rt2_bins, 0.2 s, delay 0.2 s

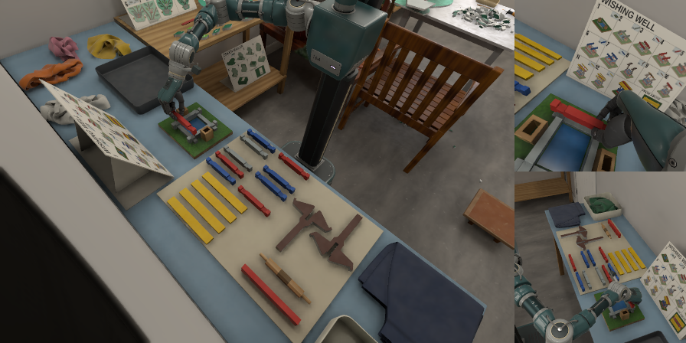R 592 -285 92, 0 23 -97, 100 -1 0, 5, tips 15 32 125, 16 60 126, 7 44 71, -9 41 64, -21 39 57. Base. Camera 958 439 835, -44 -36 -82, -70 72 6

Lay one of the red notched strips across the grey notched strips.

0 129 128 126 129 130 126 249 128 128 128 128 128 128 128 128 128 128 128 128 128 128 128 128 128 128
